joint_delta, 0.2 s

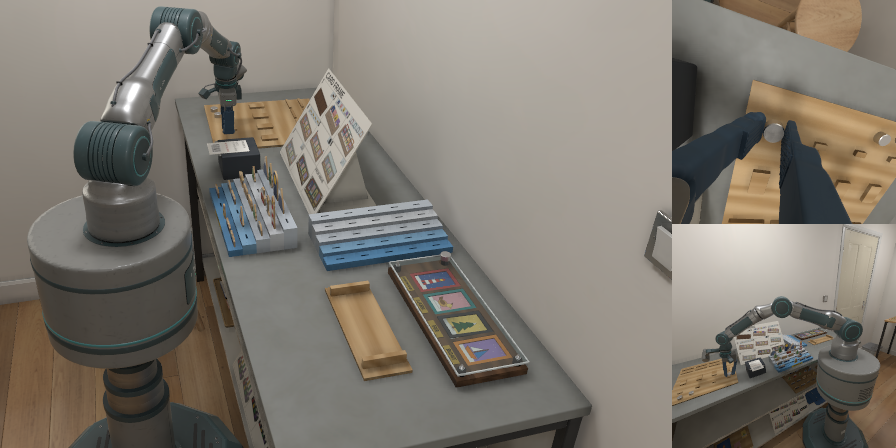R joints -71 63 58 5 51 63, 258 722 61, -2 14 -99, -11 98 14, 24. Torso joints 194. Base. Camera 278 -1373 974, 14 84 -52, 99 -14 3

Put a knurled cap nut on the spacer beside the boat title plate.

R517427589499485520496 B500500500
